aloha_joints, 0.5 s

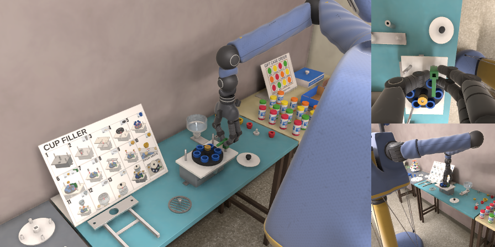R joints 101 45 -114 123 -73 -2 -12, 612 -232 172, -1 -1 -100, -100 3 1, 12, tips 0 -17 176, 15 19 178, -15 17 178. Torso joints 799. Base. Camera -128 696 961, 62 -59 -52, -69 -72 -1
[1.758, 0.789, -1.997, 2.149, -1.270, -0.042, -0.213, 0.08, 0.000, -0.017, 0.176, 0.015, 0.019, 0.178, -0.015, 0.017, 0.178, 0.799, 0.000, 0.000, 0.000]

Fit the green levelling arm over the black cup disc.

[1.740, 0.781, -2.001, 2.136, -1.265, -0.052, -0.218, 0.00, 0.000, -0.006, 0.172, 0.015, 0.009, 0.174, -0.015, 0.009, 0.175, 0.799, 0.000, 0.000, 0.000]
